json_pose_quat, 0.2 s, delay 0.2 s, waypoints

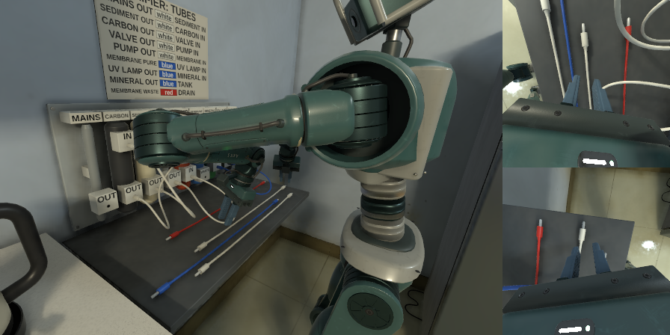R 364 -299 65, 15 -40 -91, -94 -35 -1, 24. L 369 132 67, 26 22 -94, 93 -33 18, 24. Base. Camera -9 631 427, 49 -82 -30, -85 -52 4
{"right": {"position": [0.364, -0.299, 0.065], "rotation": [0.122, 0.802, -0.557, 0.180], "gripper": 0.024}, "left": {"position": [0.369, 0.132, 0.067], "rotation": [0.013, -0.796, -0.580, -0.170], "gripper": 0.024}, "base": [0.000, 0.000, 0.000]}

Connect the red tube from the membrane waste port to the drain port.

{"right": {"position": [0.375, -0.314, 0.040], "rotation": [0.142, 0.734, -0.643, 0.166]}, "left": {"position": [0.382, 0.181, 0.041], "rotation": [0.100, -0.734, -0.652, -0.161]}}
